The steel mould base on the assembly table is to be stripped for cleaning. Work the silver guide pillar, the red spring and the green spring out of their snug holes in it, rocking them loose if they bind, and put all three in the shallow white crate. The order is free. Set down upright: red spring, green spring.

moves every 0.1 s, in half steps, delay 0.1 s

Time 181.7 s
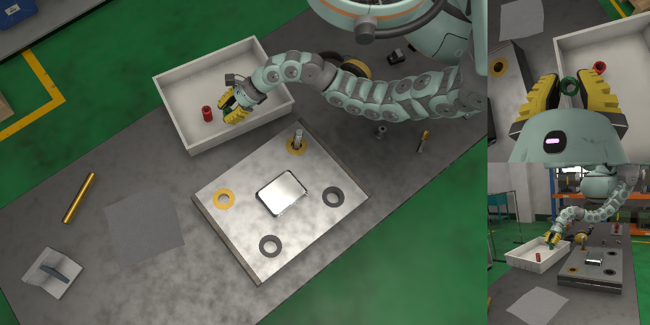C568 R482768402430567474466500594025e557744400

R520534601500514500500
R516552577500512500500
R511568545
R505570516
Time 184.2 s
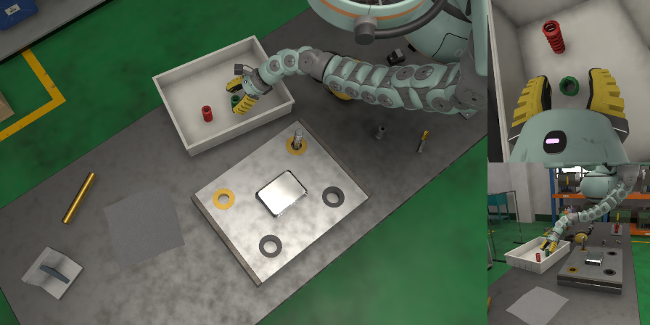C568 R486789421428567480474500596056e559746412

R500456500e500458500
R500446500e502456498
R500450498e502456498
R500452498e500456498
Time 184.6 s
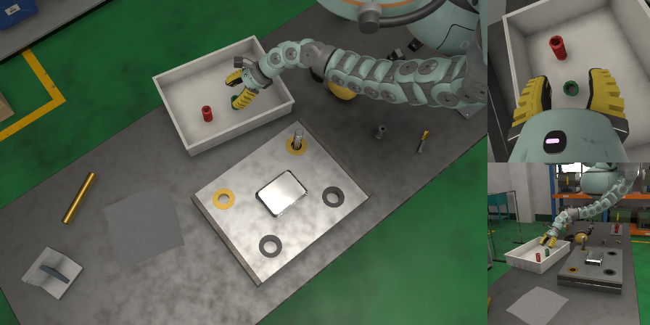C568 R486780422428567481474500596056e559739412

R500460500e500458500
R500462500e500460500
R500462500e500460500
R500460498e500460500
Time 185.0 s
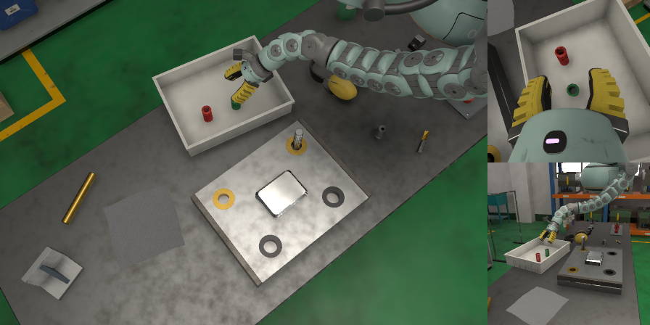C568 R486770421428567480474500596056e559728412

R500458500e500458500
R502464500e500458500
R500476500e498462502
hold
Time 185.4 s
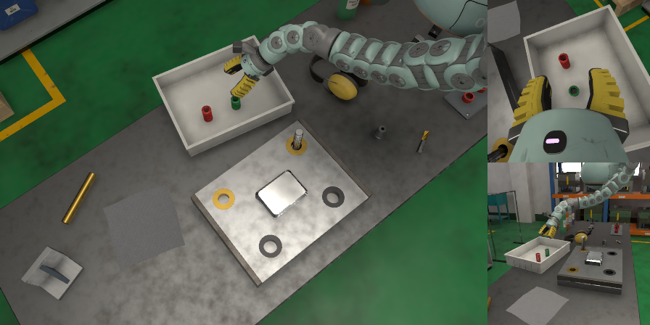C568 R486764421428567480474500596056e559722412

hold
hold
hold
hold
